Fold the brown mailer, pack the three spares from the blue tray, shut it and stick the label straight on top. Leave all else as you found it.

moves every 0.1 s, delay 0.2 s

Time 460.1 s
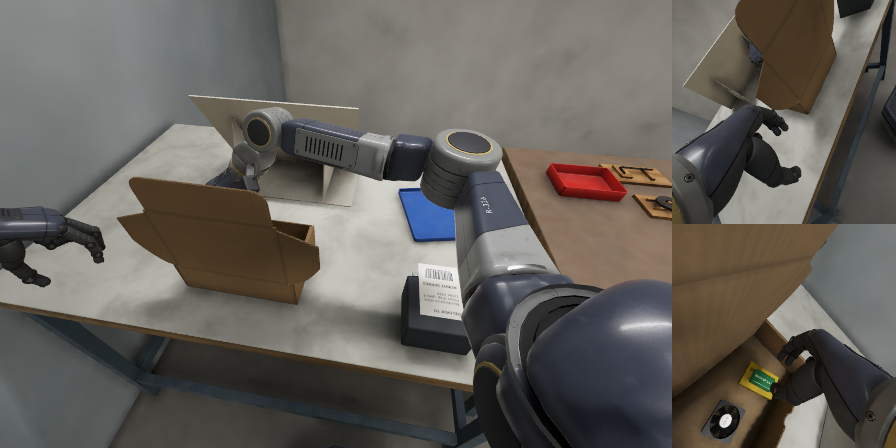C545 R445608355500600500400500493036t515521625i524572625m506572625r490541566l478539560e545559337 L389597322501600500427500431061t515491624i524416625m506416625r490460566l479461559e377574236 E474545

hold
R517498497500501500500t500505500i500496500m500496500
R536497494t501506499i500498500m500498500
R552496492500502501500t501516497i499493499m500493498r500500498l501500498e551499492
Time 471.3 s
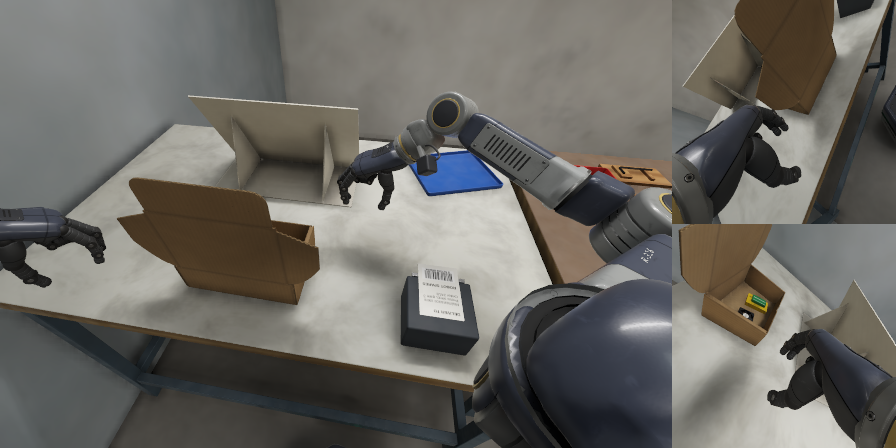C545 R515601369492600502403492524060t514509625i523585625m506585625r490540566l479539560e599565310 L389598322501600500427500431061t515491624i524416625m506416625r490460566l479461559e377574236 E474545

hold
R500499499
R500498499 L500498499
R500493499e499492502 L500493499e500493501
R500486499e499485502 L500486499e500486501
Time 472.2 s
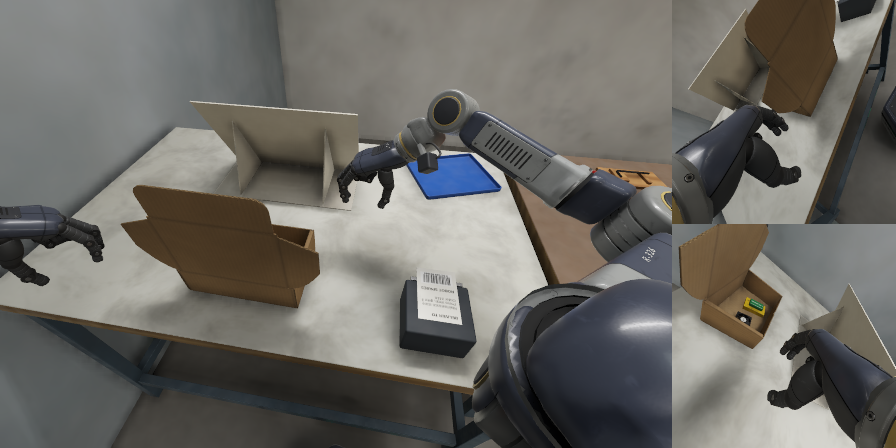C545 R515599369491600502403491524060t514509625i523585625m506585625r490540566l479539560e599564310 L389596322501600500427500431061t515491624i524416625m506416625r490460566l479461559e377573236 E474545

R500480499e499480501 L500480499e500480501
R501481499e499482501 L500481499e500481501
R501482499e499483501 L500483499e501483501
R500480499e499480501 L500480499e501480502
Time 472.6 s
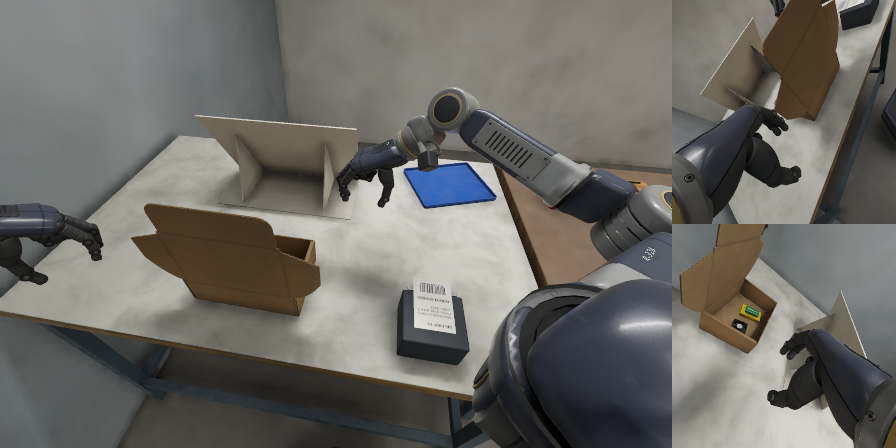C545 R515599369491600502403491524060t514509625i523585625m506585625r490540566l479539560e599564310 L389595322501600500427500431061t515491624i524416625m506416625r490460566l479461559e377572236 E474545

R500478499e499478502 L501478499e500478501
R500480498e499481502 L501480499e500481501
R500484498e499485501 L500484498e501485501
R500482499e498483501 L500482499e501482501
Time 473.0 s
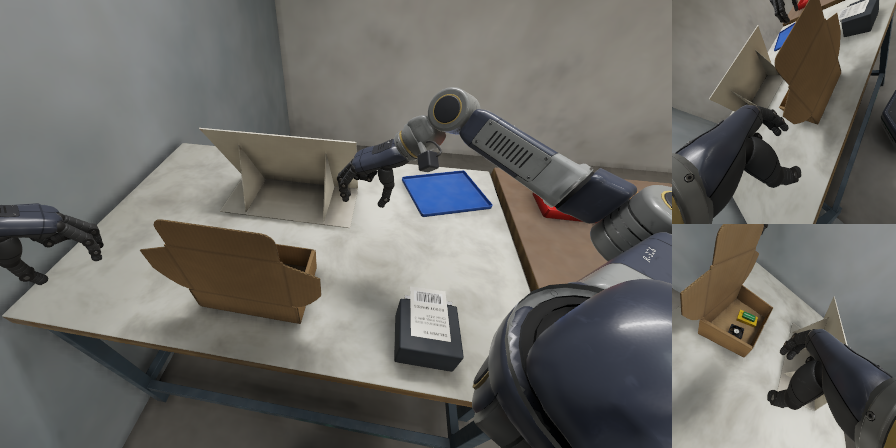C545 R515599369491600502403491524060t514509625i523585625m506585625r490540566l479539560e599564310 L389595322501600500427500431061t515491624i524416625m506416625r490460566l479461559e377572236 E474545

R500479499e498479502 L500480499e501479501
R500481499e499479501 L500481499e501479500
R500486499e499484501 L500486498e501484500
R501493499 L501493498e500491500
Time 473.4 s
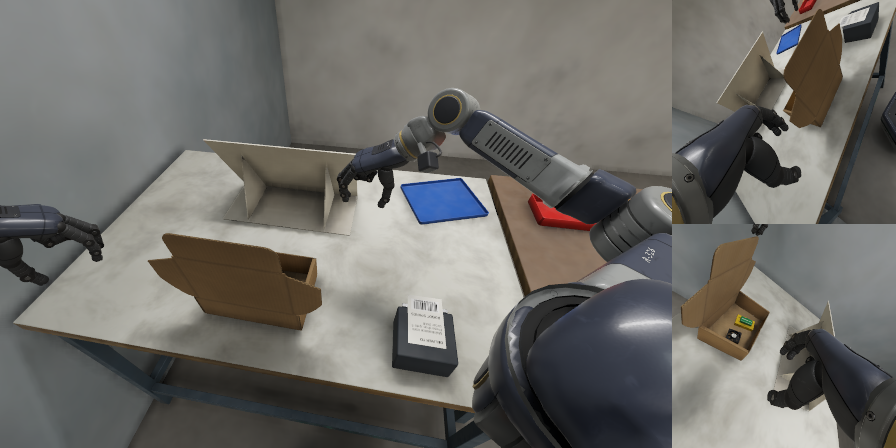C545 R515599369491600502403491524060t514509625i523585625m506585625r490540566l479539560e599565310 L389596322500600500427500431061t515491624i524416625m506416625r490460566l479461559e377573236 E474545

Le500498501
hold
hold
hold
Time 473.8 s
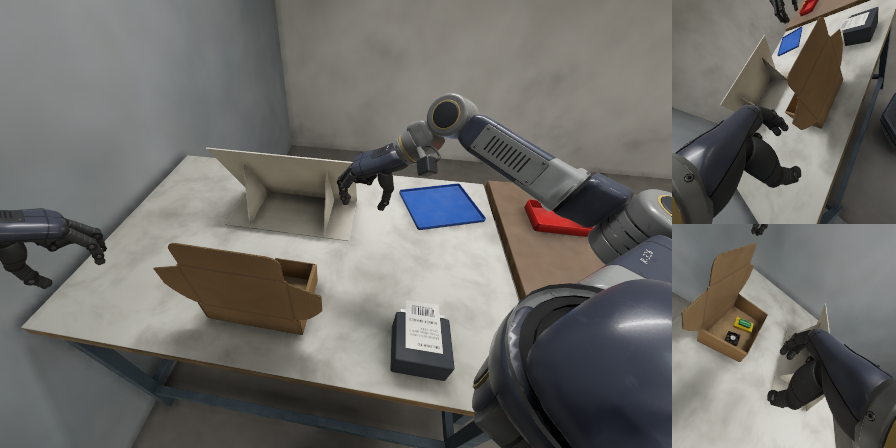C545 R515601369491600502403491524060t514509625i523585625m506585625r490540566l479539560e599566310 L389598322501600500427500431061t515491624i524416625m506416625r490460566l479461559e377573236 E474545

hold
L500499499 B501504496
B502512486
B504522473
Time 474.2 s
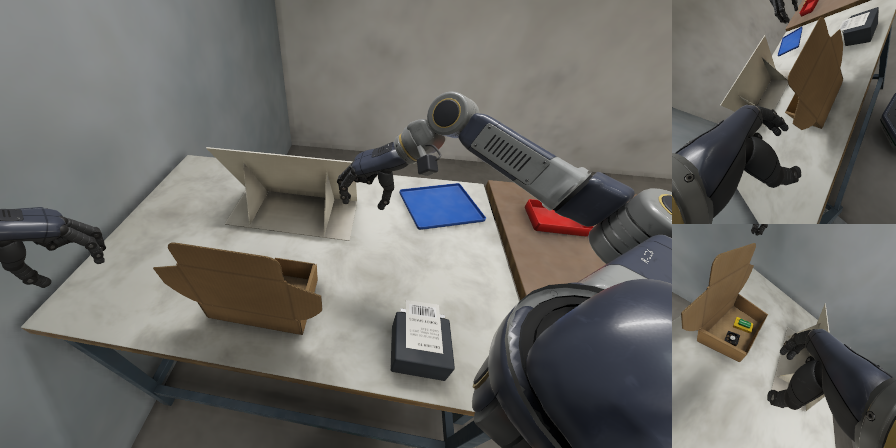C545 R515601369491600502403491524060t514509625i523585625m506585625r490540566l479539560e599565310 L389597322501600500427500431061t515491624i524416625m506416625r490460566l479461559e377573235 E474545

B506532460
B508541450
B510549441
B512554434
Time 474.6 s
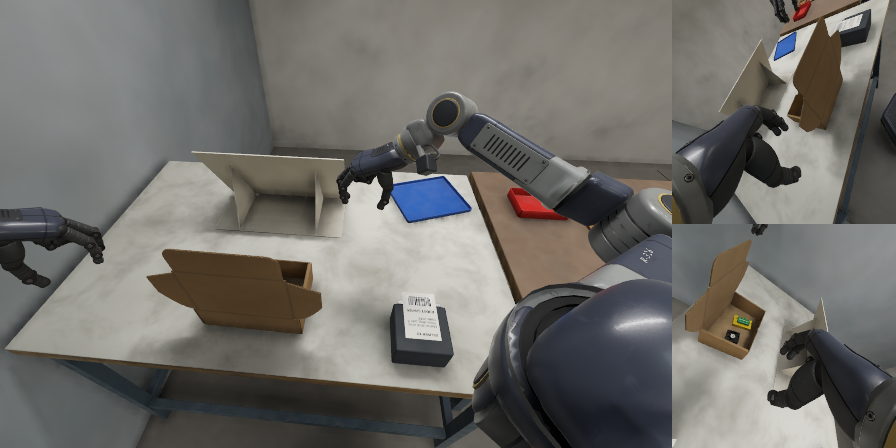C545 R514601369491600502403491524060t514509625i523585625m506585625r490540566l479539560e598565313 L388597322500600500427500431061t515491624i524416625m506416625r490460566l479461559e378573233 E474545

B513558429
B514559426
B514560425
B514558428
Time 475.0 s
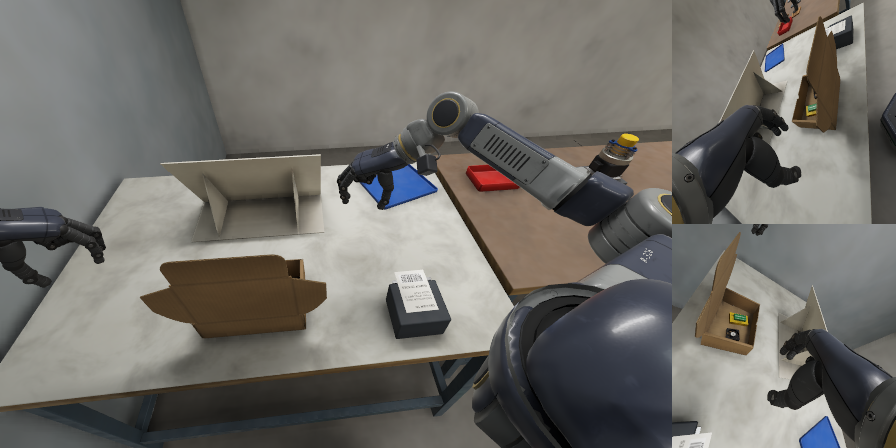C545 R515601369491600502403491524060t514509625i523585625m506585625r490540566l479539560e599565314 L389598322501600500427500431061t515491624i524416625m506416625r490460566l479461559e380573233 E474545

B513555433
B511549439
B509543447
B507534457
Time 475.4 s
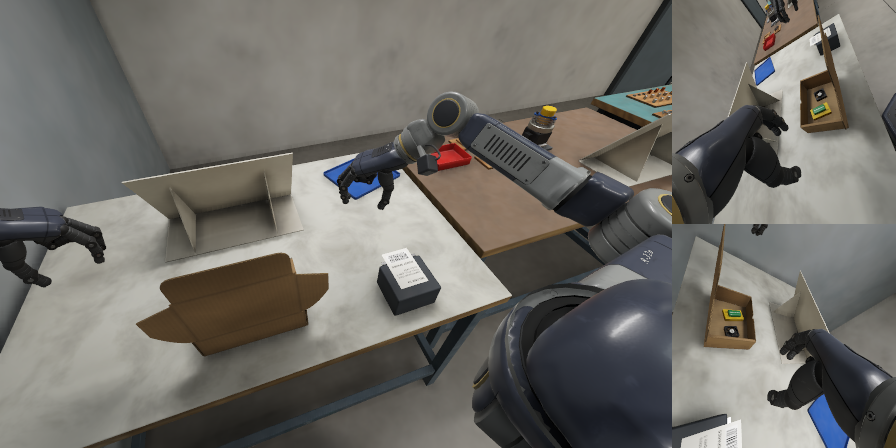C545 R515600369491600502403491524060t514509625i523585625m506585625r490540566l479539560e600565314 L389598322501600500427500431061t515491624i524416625m506416625r490460566l479461559e380573234 E474545

B505525469
B503515482
hold
hold
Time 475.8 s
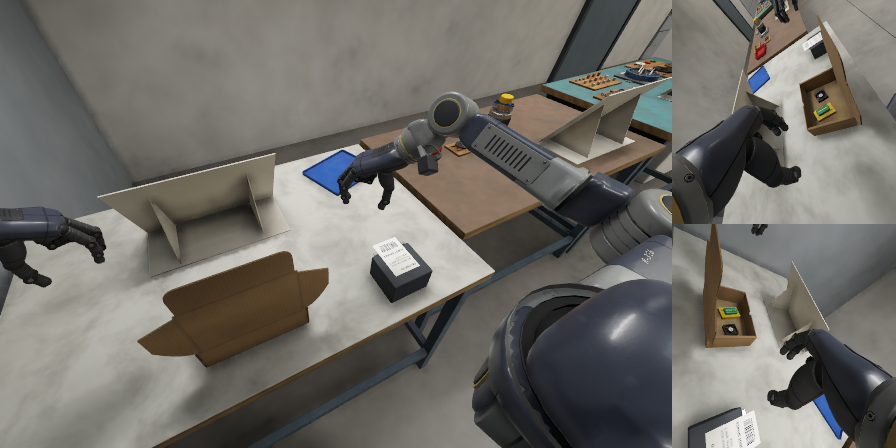C545 R516600369491600502403491524060t514509625i523585625m506585625r490540566l479539560e600565310 L389598322501600500427500431061t515491624i524416625m506416625r490460566l479461559e378573236 E474545

R502500499
hold
hold
hold
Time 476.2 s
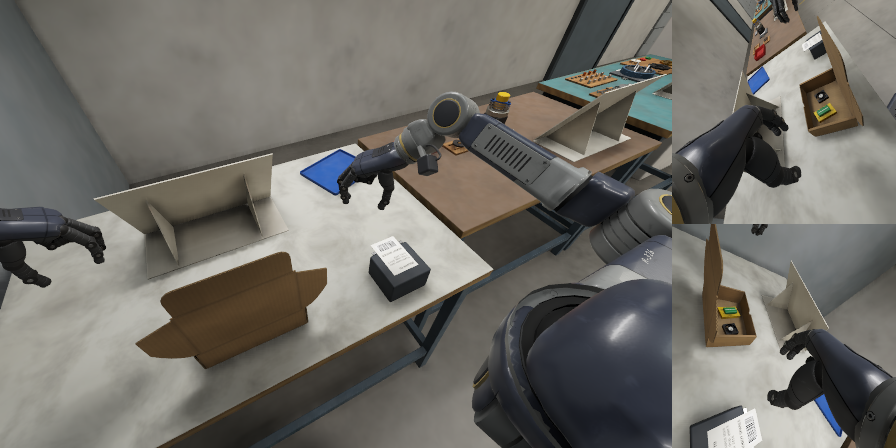C545 R515601369491600502403491524060t514509625i523585625m506585625r490540566l479539560e599565310 L389597322500600500427500431061t515491624i524416625m506416625r490460566l479461559e376573235 E474545

hold
hold
hold
E504502
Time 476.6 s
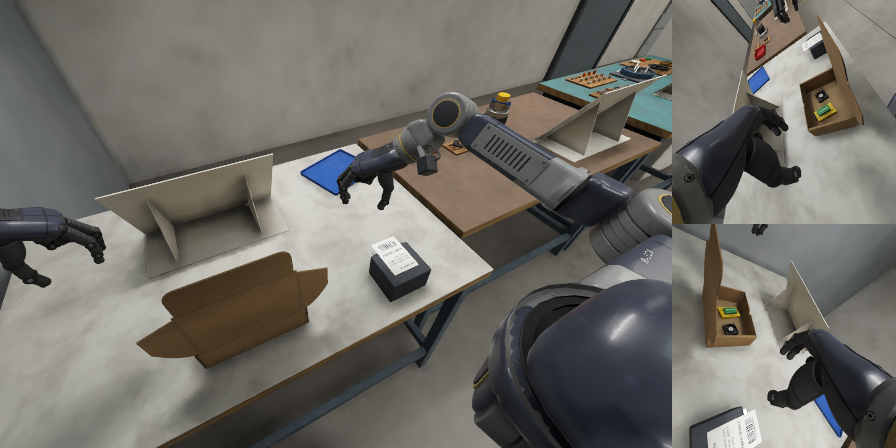C545 R515601369491600502403491524060t514509625i523585625m506585625r490540566l479539560e599565310 L389598322501600500427500431061t515491624i524416625m506416625r490460566l479461559e377573236 E474545

E524509
E554521
E580531
E589535
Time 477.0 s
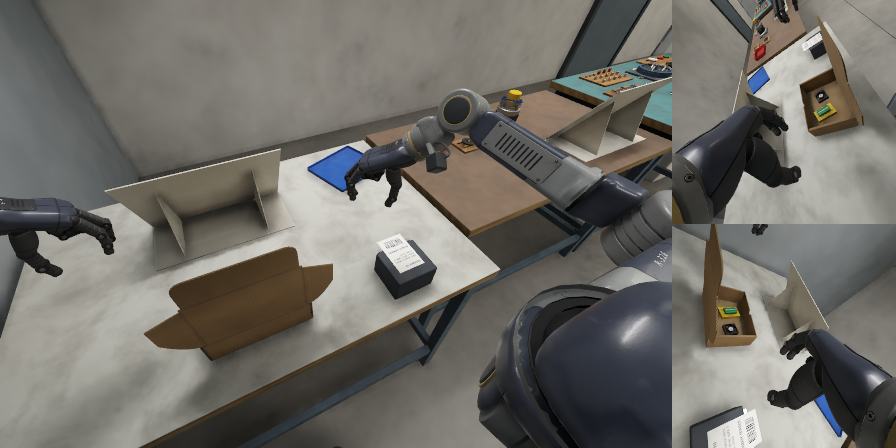C547 R523600368491600502405491529060t514509625i523585625m506585625r490540566l479539560e603565305 L394597328501600500424500435061t515491624i524416625m506416625r490460566l479461559e377573242 E477546

E576529
E547518
hold
hold
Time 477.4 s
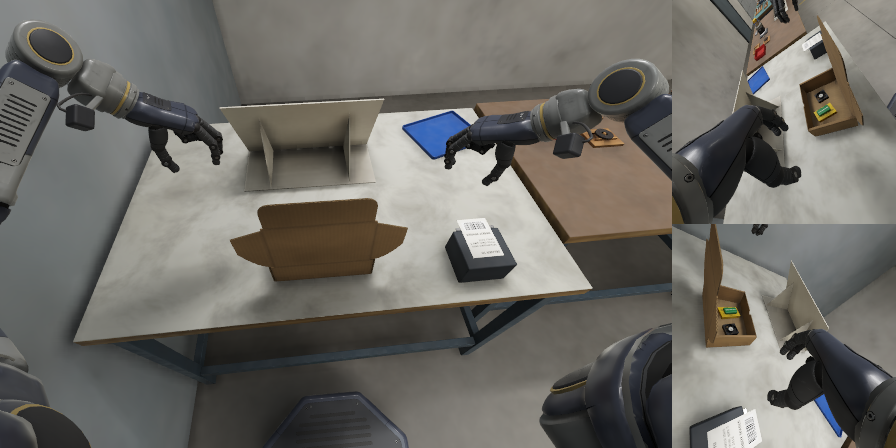C554 R569597354493600505421491560060t514509625i523585625m506585625r490540566l479539560e623562267 L435594361500600500406500465061t515491624i524416625m506416625r490460566l479461559e390570286 E497554

hold
hold
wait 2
R476505489501500501500 L513507480502493498500
R453510478502500502500e501506494 L526514462503486495500
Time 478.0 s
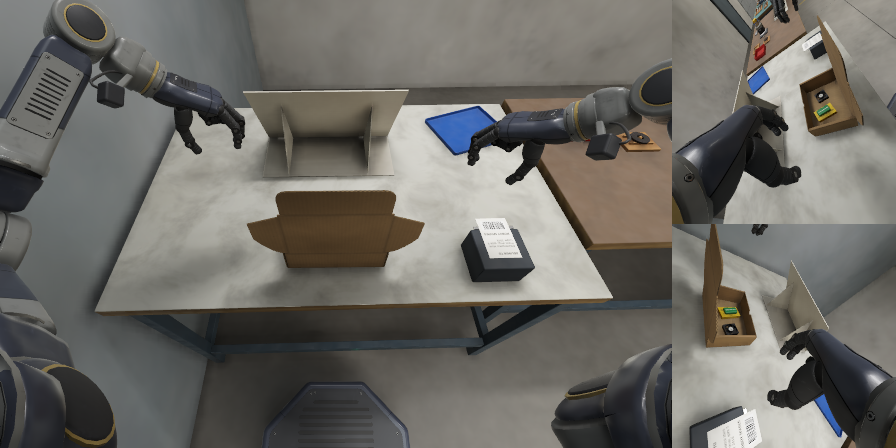C555 R575597351493600506423491564060t514509625i523585625m506585625r490540566l479539560e625562261 L441594364500600500405500470061t515491624i524416625m506416625r490460566l479461559e393570291 E500555

R443511472503500502500e501504495 L530516453504484494500
R440512471503501503500e499501502 L532517450504483493500
R436514471502501504500e498498510 L537519448504482493500
R447511476502500503500 L532515457503485494500
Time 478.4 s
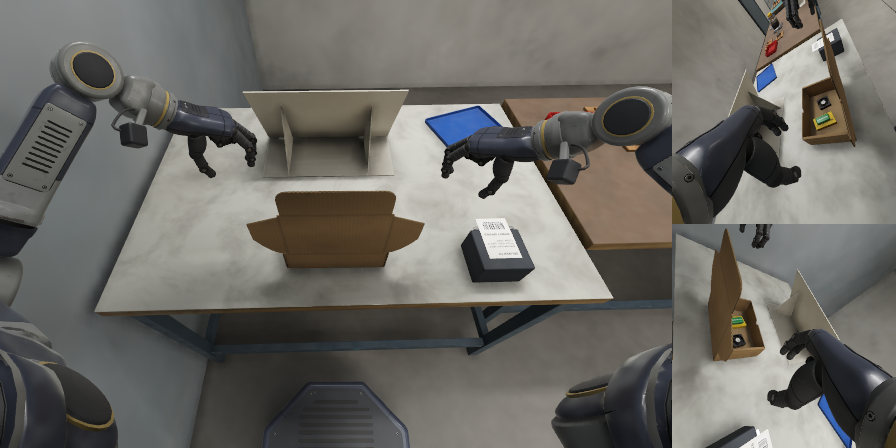C555 R559601344491599508424488564060t514509625i523585625m506585625r490540566l479539560e625563259 L450599351505600504411506454061t515491624i524416625m506416625r490460566l479461559e387581279 E500555

R465507484 L522509471502491495500
R482503492501500501500 L511504485501496497500
R494501496 L504501494
R500500499500500501500
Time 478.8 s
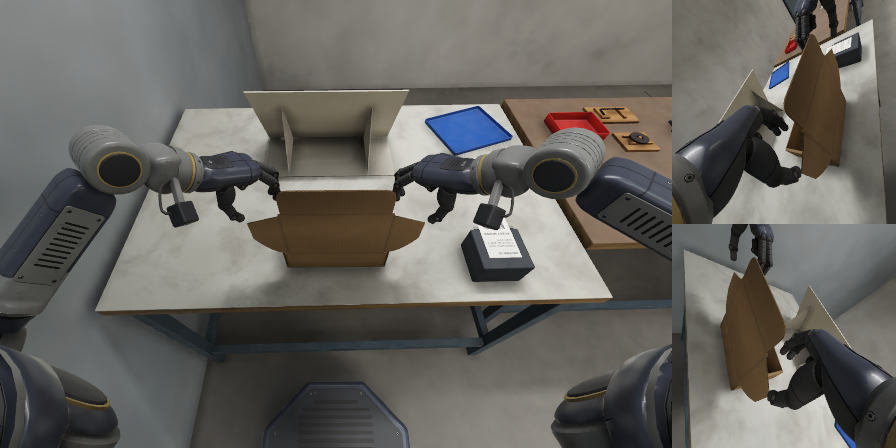C555 R536605334488599511425483564060t514509625i523585625m506585625r490540566l479539560e624562265 L463606334513599511424517437061t516491624i524416625m506416625r490460566l479461559e387594265 E500555

hold
R500499499
hold
R500502499 L500502499
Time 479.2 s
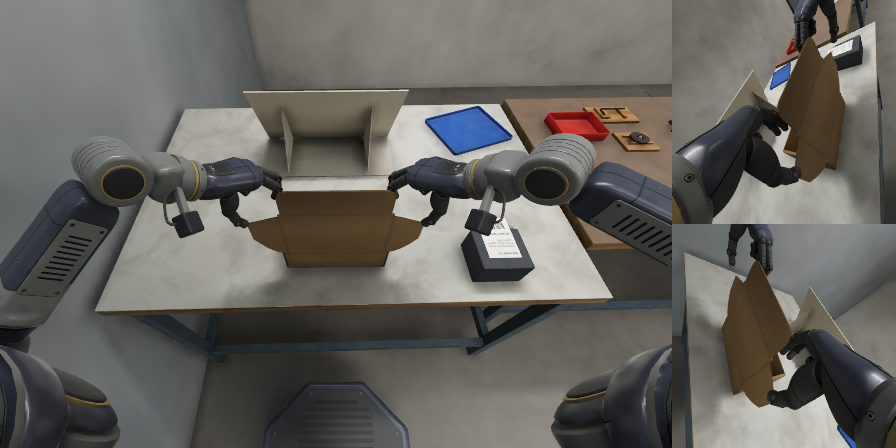C555 R535606333486598511425482564060t514509625i523585625m506585625r490540566l479539560e624563265 L464606333513598512425518436061t516491624i524416625m506416625r490460566l479461559e387595263 E500555

R500510498 L500509498
R500517497 L500516497
R500519497 L501519497e503509490
R499518497 L501519498
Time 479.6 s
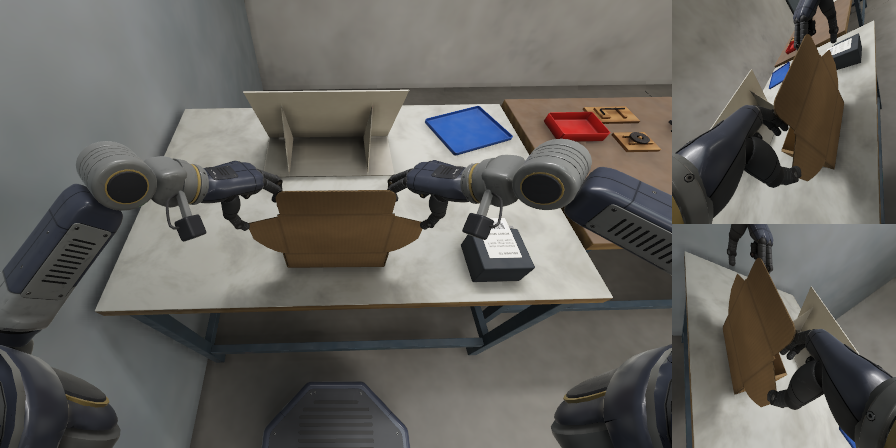C555 R535609333486598511425482564060t514509625i523585625m506585625r490540566l479539560e624564265 L464609332513598511425518436061t516491624i524416625m506416625r490460566l479461559e388596262 E500555

R499519497e498508500 L501519498
R499517497e498507500 L501517497
R500509498e499504500 L500509498
Ri500499501
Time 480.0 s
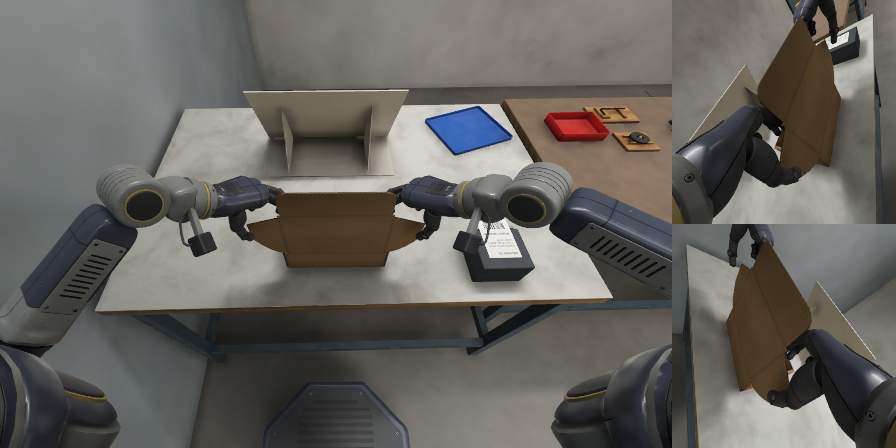C555 R534618332487598511425483564060t514509625i523585625m506585625r490540566l479539560e623569264 L465617332513598511425518436061t516491624i524416625m506416625r490460566l479461559e390601258 E500555

hold
hold
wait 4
R502501499501493501500t501505499i500496499m500494500 L499501499501507499500t499493501i500506500m500506501
R502501500502485503500t501511499i500490499m500488500 L498501500502514497500t499487501i500512500m500512501
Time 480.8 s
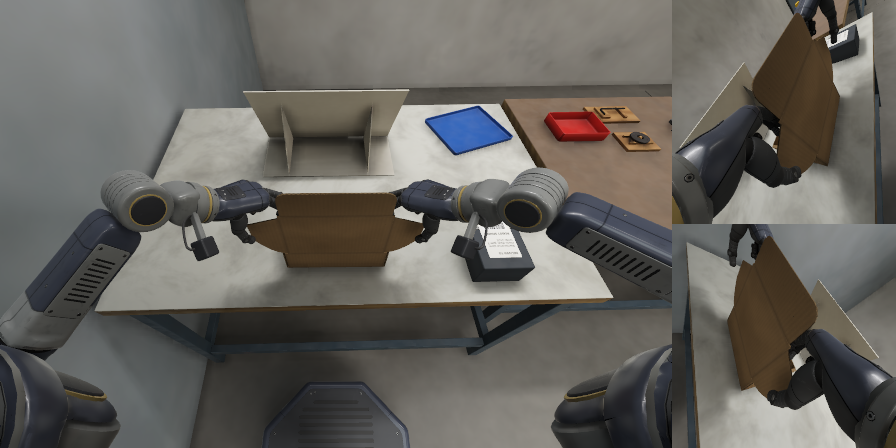C555 R534619332486598511425482564060t514509625i523584626m506585625r490540566l479539560e623570263 L465619332513598511425518436061t516491624i524416625m506416625r490460566l479461559e390602257 E500555

R501501502503483504500t500511500i500489500m500488500 L498501502503517496500t500487500i500512500m500512500
R500501503503483505500t500511500i500488500m500488500 L499501502503517495500t500490500i500512500m500513500
R500500504503482505500t500509500i500491500m500495500 L501500503502517495500i500505500m500506500
R499500504502482505500t500502500i500495500m500495500e491517510 L502500505502517495500i500505500m500505500
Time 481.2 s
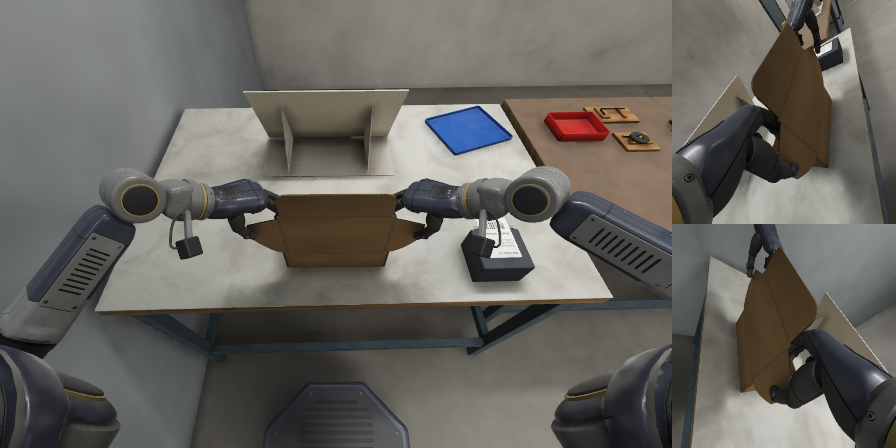C555 R535619333480597511414477547039t515520624i523574625m506573625r490540566l479539560e622576262 L465619332520597511414523454037t515479625i524427625m506427625r490460566l479461559e390602257 E500555

R498500505502483505500t500503500i500496500 L501500506502517495500t500496500
R498500505502483505500t499504500 L502500505501518495500t500494499i500504499m500503499
R497500504501482505500 L503501504501518495500t500480495i499510498m500509497r500500498l500499498
R497500504501482505500t499513497i500493498m500494498r500500499l500500499 L503501504501517495500t501471491i499515496m500513495r500500497l501500497e504493522
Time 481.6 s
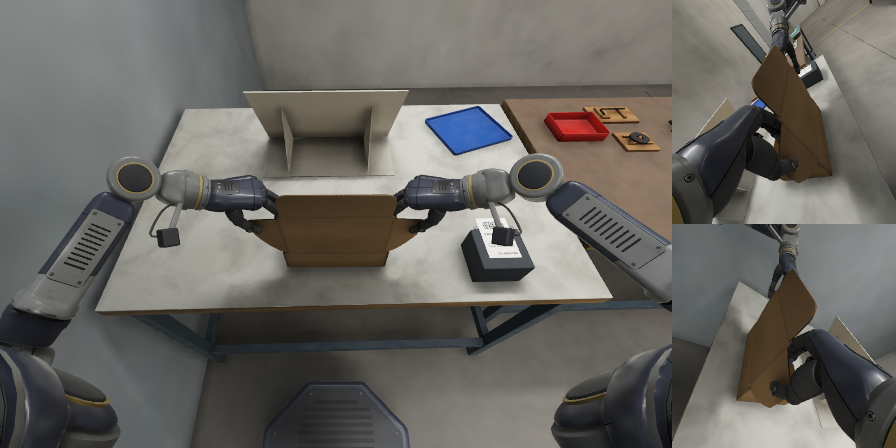C555 R534620335471595508408470525030t517522625i523568626m506567625r490540566l479539560e619582265 L465619334529595508408530474030t516478625i523431626m506433625r490460566l479461559e392602262 E500555

R496500504501482505500t500524493i499488497m499489496r500500497l500500497 L503500504501517495500t500477493i499512497m500509497l501500497
R496500504500482505500t500524492l501500497 L503499503500517495500t498489497i500508498m500504499r500500497l501500497
R496500503500482505500t499515496m500495499r500500497e485498527 L503499503500517495500t496500501i500505499m500498502r500500497
R496500502500483505500t497503499i500494498m500500501r500500497l501501498 L504499503500518495500t496504501i500504499m500497502l500500498
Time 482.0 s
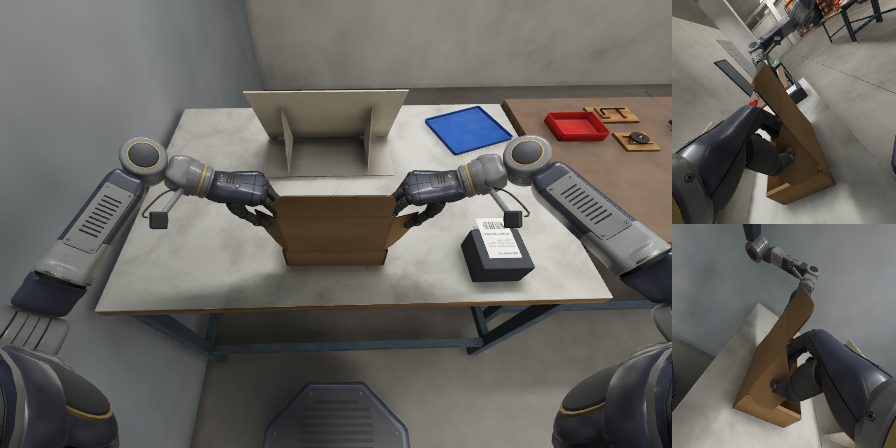C555 R532620337463593500407463500018t518529624i523565625m506561623r490540565l479539558e614586274 L467620336537593500407537499006t520462622i523437625m506445621r490460563l479461557e394599271 E500555

R497499502499483504500t496498501i501495499m500502502l500500498 L503500502499518495500t495505501i500503499m500496502r500500497l500500498
R498500503499482505500t496496502i501497500m500503502r500500497l500500498 L502501502498517495500t495505501i500501500m500497502l500499498
R498501503499482505500t495495502i501498500m500504502r500500497l500500498 L502501503498517495500t495504501m500497501r500499499l500499499
R499501502498483504500t495495501i500498500r500501498 L502501503499516496500t495504501i501500500l500499501
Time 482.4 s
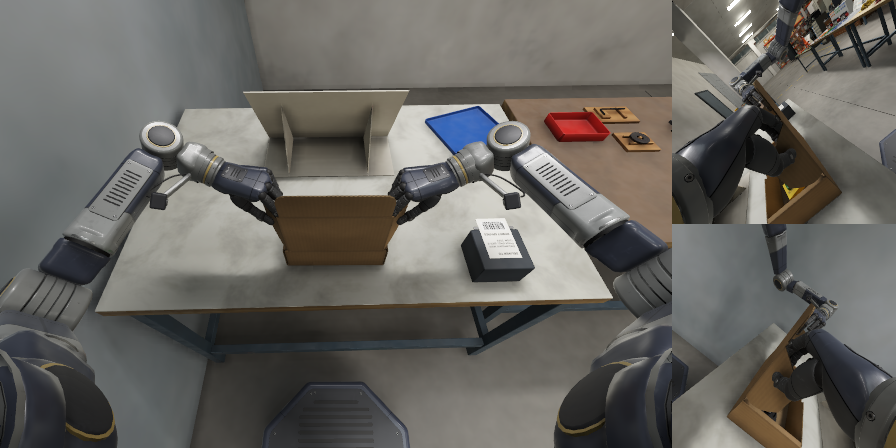C555 R531620338457590488413456476009t519535622i523563625m506557623r490540561l479540555e607585285 L469620337543590488413544523011t519466623i523438625m506442623r490460560l479461554e399596282 E500555

R500501501499489503500t494496500l500501500 L501500501500510497500r500499502l500500502
Ri501498499m500502500r500501501l500500501 L500500499500504499500m500499501r500500502l500500503
Rt494497500r500500503l500500502 Lt495502500m500499501r500500503
Ri501498500r500500503l501499503 Ll500500502
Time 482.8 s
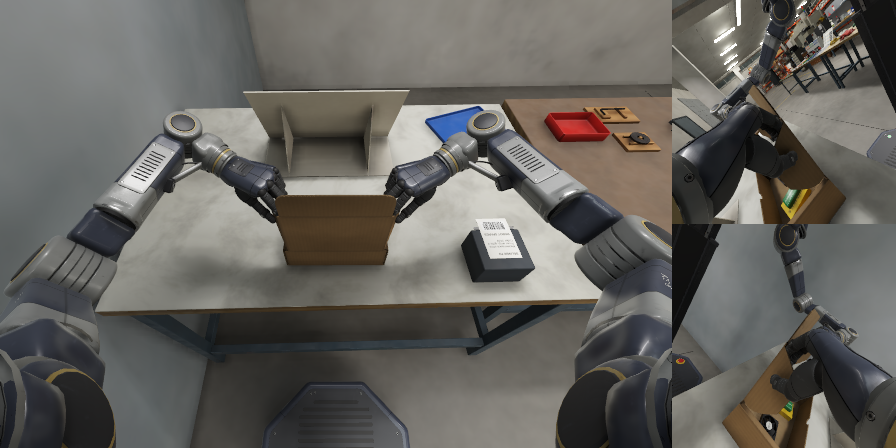C555 R530620338456587476424450459016t520531624i523564626m506561625r490541559l479540553e598584294 L470620338544587477422550539017t519470624i523435625m506439624r490459560l479460554e405593291 E500555

Rr500500503 Li501501500m500499500r500500502
Rt495498501 Ll500501502
R501499499500500500500t497499500i500499499 L499499500t498501500i500501500l500500501
R502498500t500501500r500500499l500500499 L498498501t500499500i500501500m500501500r500500499l500500499
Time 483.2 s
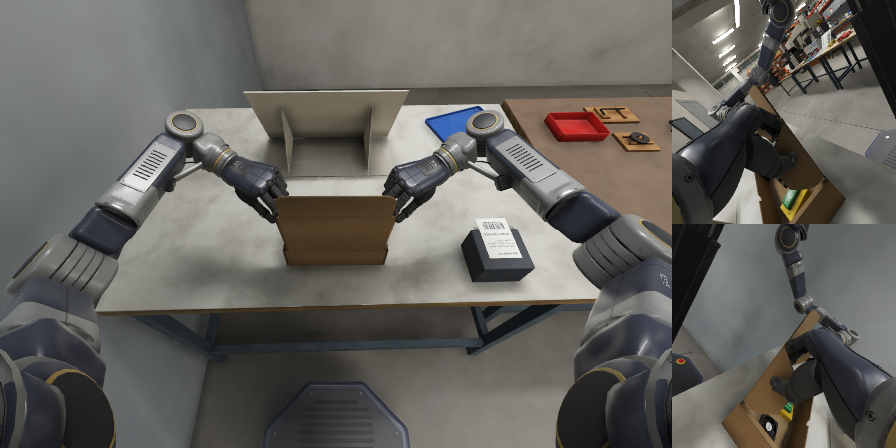C555 R530620339456587476424450459020t519529624i523565626m506562625r490541563l479539557e598584295 L470620338544587477423549540019t519471624i523435625m506438625r491459563l478460557e405592292 E500555

R502494501t500499500i500502500m500501500e500494503 L498494502t500501500i500499500m500499500
R502487502t499498500i500503500m500503500e501491504 L498487502t499502500i500497500m500497500e499491506
R503479503t498496500i500504500m500505500e501489505 L497479503t498504500i500496500m500495500e498487508
R503471505t496492500i501508500m500510500r500500501l500500501e500487506 L497471504t496508500i501492500m500490500r500500501l500500501e499485509
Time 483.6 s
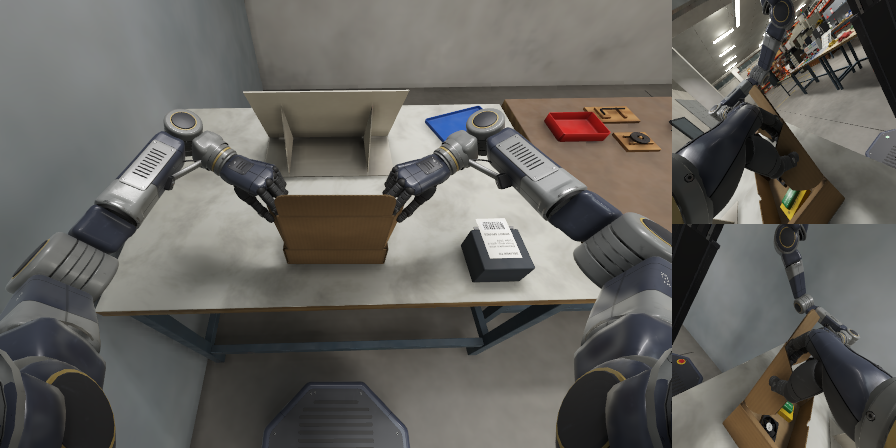C555 R530619339456587476424450459020t521528624i523565625m506563625r490541562l479539556e598583295 L469619339544587477423549540020t521471624i523435625m506438625r491459563l478460557e406592292 E500555

R505470505495504493500t494480500i501518500m500517500r500500502l500500502e501480508 L495469505495497506500t494519500i501483499m500483500r500500502l500500502e499481510
R508476504482513478500t492476500i502522500m500517501e501469510 L492476504483488521500t493524499i501478499m500482500e496473511
R509483504474521466500t493478499i502519499r500500502l500500502e500463511 L491483504475479531500t493522499i501479499r500500502e495468511
R510487505474526463500t496490499i501508499r500500502e500463509 L490487504474474534500t496510499i501492500m500494500l501500501e494468507
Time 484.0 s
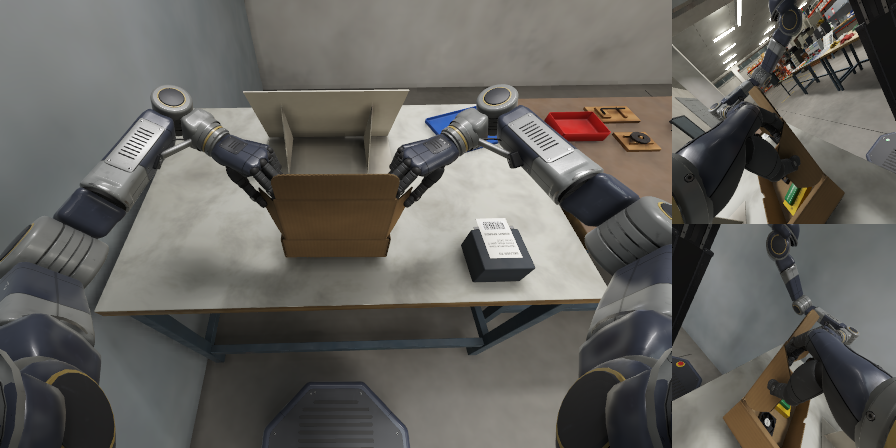C555 R532608341460588474420452463039t520519624i523575625m506573625r490541563l479539557e599576297 L468608341541588475420548537039t519480624i523426625m506427625r491459563l478460557e404585295 E500555

R510488504476530465500t500503500i500497500m500502500e502464504 L488488503476471533500t500497500i500503500r500500502l501501501e493470504
R510489503479534468500t502508501i499494501l501500501e504465499 L488489503479468531500t502493501i500507501e491472500
R511490502482536470500e506466495 L489490502481464529500t502494501e488474495
R511492501485538472500e507467492 L490491501483458527500e485473492
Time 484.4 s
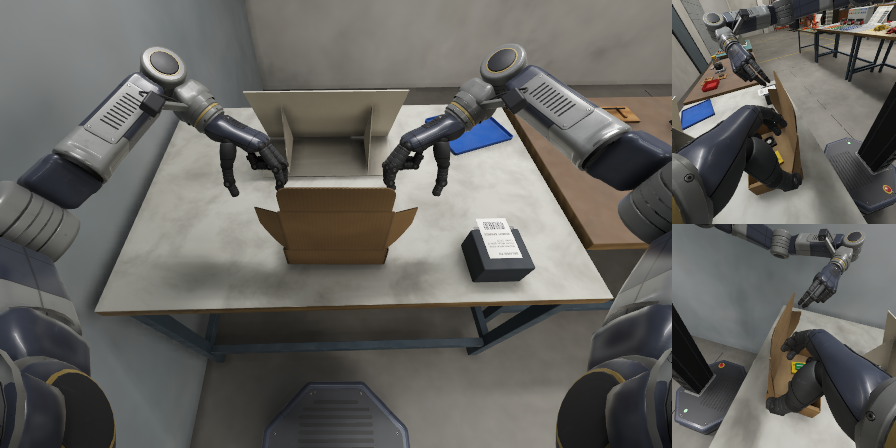C555 R537602343491585449401495509072t513501623i524591625m506585626r490541565l478539559e600560300 L462602342511586450401507490071t513498623i524409625m506415625r491459565l479461559e401571298 E500555

R509493500488541475500i500499500e509467487 L490492500486455525500i500501500e483474486
R508494498491543479500e511467483 L492494499489455520500t500499500i500501500e482476483
R507496497494541483500e513479481 L494497497492458515500e483480482
R504498497497537488500e515498483 L496499496495463510500e486484481
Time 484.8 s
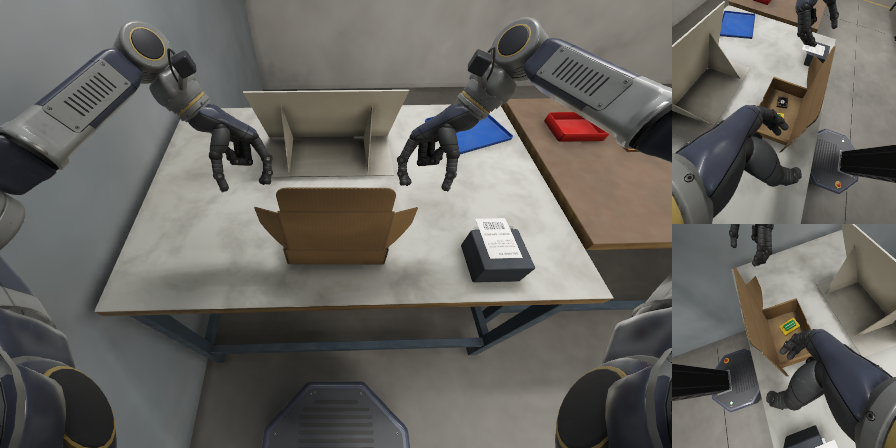C555 R542598343490574434429542557063t515508624i523586626m506586626r490541566l479539559e604545296 L457597343514575435430461440063t515493624i524414626m506415625r491459566l479461559e394559294 E500555

R502499498499528493500e513506486 L498500497498473506500
L500499499500487502500
R500500499500503500500
hold
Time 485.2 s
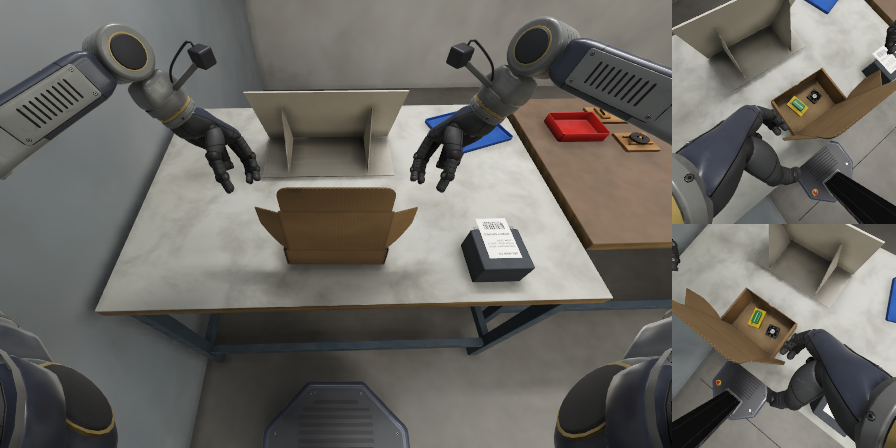C555 R543597343469574440477555580063t515508624i523586625m506586626r490541566l479539559e611540288 L456597343535574442478447418062t515492624i524414626m506415625r491459566l479461559e387552286 E500555

R500500499 L500500499
Lt514515500i497496501m498486500r499502504l501501504
Lt514517499i498485498m498485500r499499508l500499507
Lt513523496i499485498m499485500r498499508l498499507
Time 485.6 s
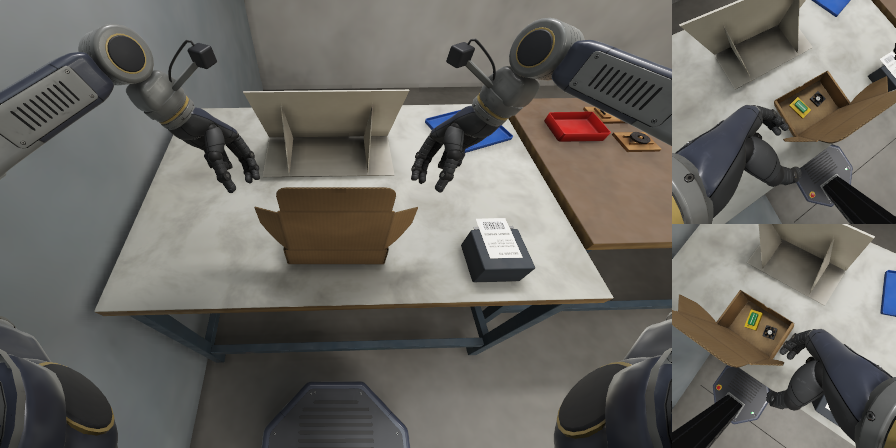C555 R543597343468574441479555581063t515508624i523586625m506586626r490541566l479539559e611541287 L456597343537574443480447418062t515492624i524414626m506415625r491459566l479461559e386552285 E500555

Lt513523491i502485497m500484498r498498508l498499507
Lt513520490i502485496m500484497r499497508l499498507
Lt514516489i502485495m500484496r500496508l499497507
Lt515509491i501486494m500485495r500496508l499497507
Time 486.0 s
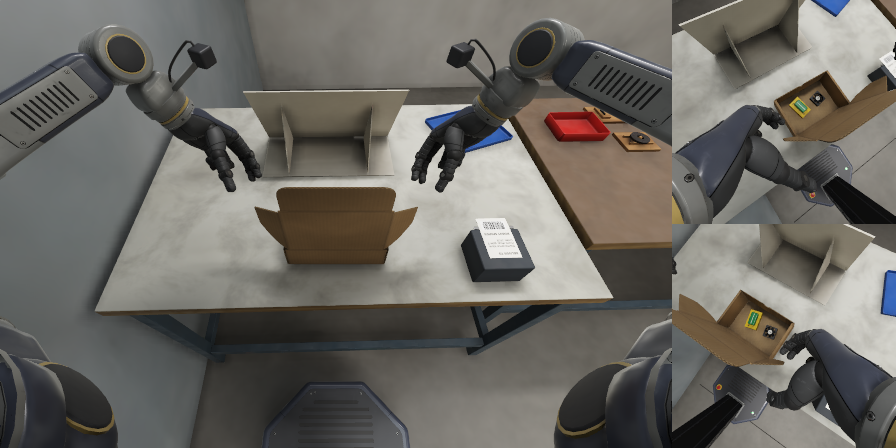C555 R543597343468574441479555581063t515508624i523586625m506586626r490541566l479539559e611541287 L456597343537574443480447418096t532517621i522398624m505396625r489459575l477461567e386552285 E500555

Lt515505492i501487493m500485494r500495508l500496507
Lt515502493i501489494m500485493r500494508l500495507
Lt514502492i501490493m500486492r500494508l500495507
Lt515500492i501492494m500489493r500493507l500494506
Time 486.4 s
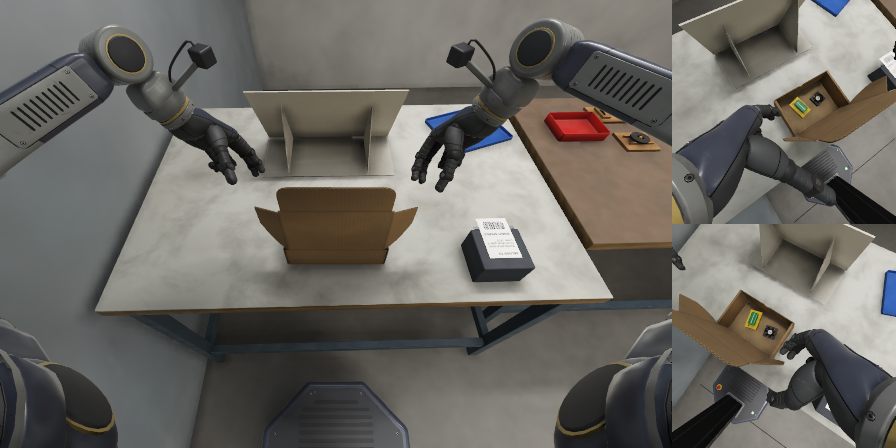C555 R543597343468574441479555581063t515508624i523586625m506586626r490541566l479539559e611541287 L456597343537574443480447418096t554529610i525378616m505372618r488453587l477457578e386552285 E500555

Lt514500492i500495496m500492495r500492507l500493506
Lt513499492m500494497r500492507l500493506
Rt514485500i497504501m498514500r500498504l501499504 Lt513499490i500495495m500496497r499491506l499493505
Rt514483499i498515498m498515500r499501508l500501507 Lt512500489i501495495m500496497r499490506l499492505
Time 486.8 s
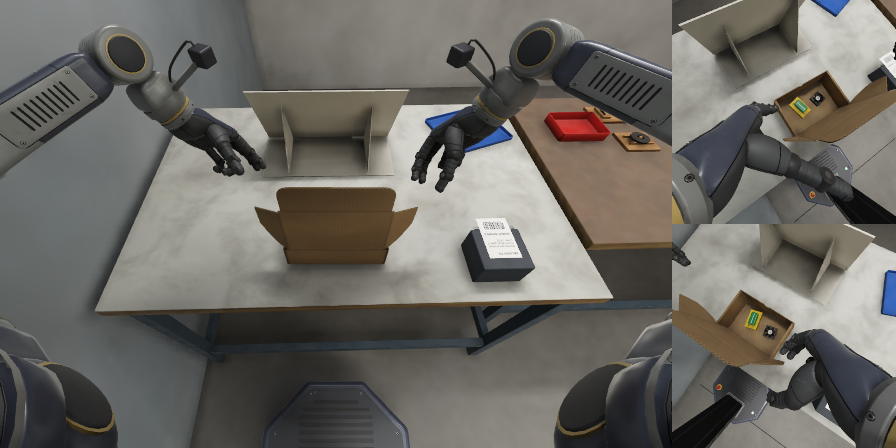C555 R543597343468574441479555581063t515508624i523586625m506586626r490541566l479539559e611541287 L456597343537574443480447418096t570528602i525371612m505359611r488446595l477450585e386552285 E500555

Rt513476495i499515498m499515499r498501508l498501507 Lt512499490i501495495m500496497r499490505l499492504
Rt513476490i502515497m500516498r498502508l498501507 Lt509498493m500497499r500489505l499491504
Rt513480490i502515496m500516497r499503508l499502507 Lt508499492i500495495m500497499r500489504l498491503
Rt513485490i502515495m500515496r500504508l499503507 Lt509501487i500495495m500497498r500488503l498490503
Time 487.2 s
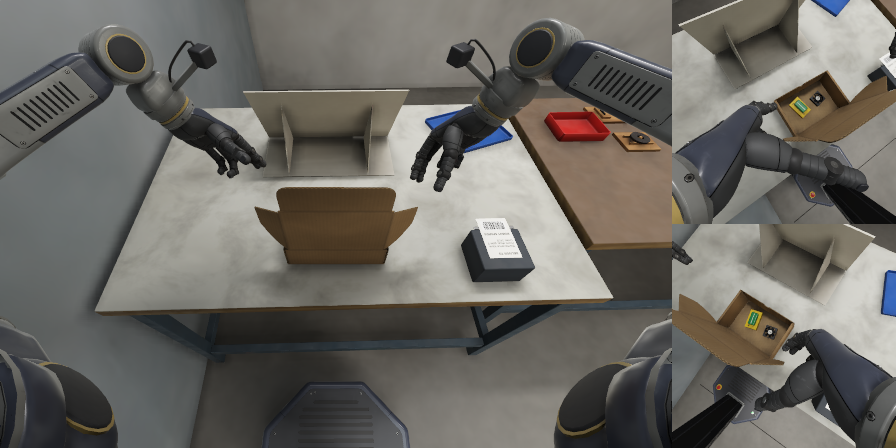C555 R543597343468574441479555581093t529491624i522598624m504600626r489541573l479539566e611541287 L456597343537574443480447418096t586525591i526368609m505354607r487434604l476440592e386552285 E500555

Rt515491491i501514494m500515495r500504508l499503507 Lt510500486m500496496r499488503l498490502
Rt515493491i501513494m500515494r500505508l499504507 Lt509498488i501495495m500496496r499488502l498490502
Rt514495492i501511494m500515493r500506508l500505507 Lt507497490i501495495r499487501l498490501
Rt514497491i501509494m500514492r500506508l500505506 Lt508496488i501495495r499487500l498489500
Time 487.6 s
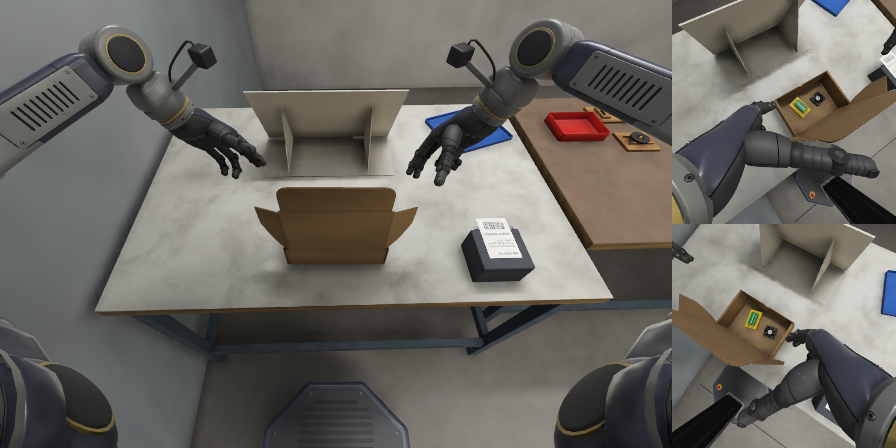C555 R543597343468574441479555581096t546473614i524616619m504619621r489545582l477542574e611541287 L456597343537574443480447418096t599521579i525365607m505350605r487419608l473428596e386552285 E500555

Rt514498491i501506496m500511494r500507507l500506506 Lt508495488i501495495r499487499l498489499
Rt512497491i501505496m500508496r500508507l500507506 Lt506496491i500495495r499487499l498489499
Rt510500494i501505496m500505497r499508507l500507506 Lt506495488i500496494r499490499l498490498
R501499498499509496500t511501493i500505496m500505497r499509506l499508505e501504500 L499498498499491503500t506495486i500496495r500493500l498492499
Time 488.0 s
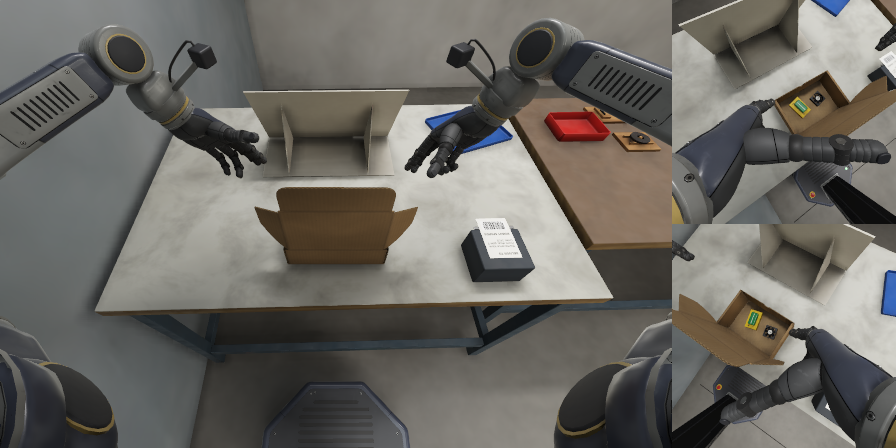C555 R543597343468574441479555581096t565471604i525627613m504638612r489552593l476548583e611541287 L456597343537574443480447418096t609515565i526360602m505347602r486403609l471415596e386552285 E500555

R503497496497527489500t513502491i500505496m500505497r499509506l499508505e504507497 L497496497497473509500t506495486i501496494r500495500l499494499
R503496494498541487500t512501489i500505495r500510505l499508504e507505492 L497496495497460511500t504495489r500495501l499495500
R501497493503545491500t512501489i501505495m500504497r500510505l499509504e509503488 L499498493500457508500t504495487i501496495r500495501l499495500e494485487
R497501493507545496500t510502489i501505495m500504497r500511504l499509503e510509487 L503502493504459503500t503497486r499496501l499496500e491506488
